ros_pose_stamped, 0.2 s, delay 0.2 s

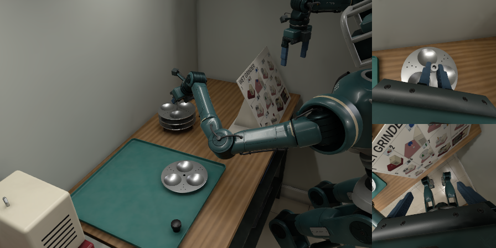R 352 -16 326, 0 0 -100, 0 -100 0, 110. L 679 328 135, 70 1 -71, 2 -100 0, 17. Base. Camera -335 999 809, 68 -48 -55, -60 -80 -5
right_pose: {position: {x: 0.3521, y: -0.0165, z: 0.3262}, orientation: {x: -1.000, y: 0.000, z: 0.000, w: 0.001}}
right_gripper: {position: 0.1100}
left_pose: {position: {x: 0.6793, y: 0.3279, z: 0.1352}, orientation: {x: -0.925, y: -0.007, z: -0.380, w: 0.003}}
left_gripper: {position: 0.0169}
base: {forward: 0.0000, left: 0.0000, turn_left: 0.000}

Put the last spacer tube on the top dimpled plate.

left_pose: {position: {x: 0.6788, y: 0.3281, z: 0.1090}, orientation: {x: -0.925, y: -0.008, z: -0.380, w: 0.002}}
left_gripper: {position: 0.0379}
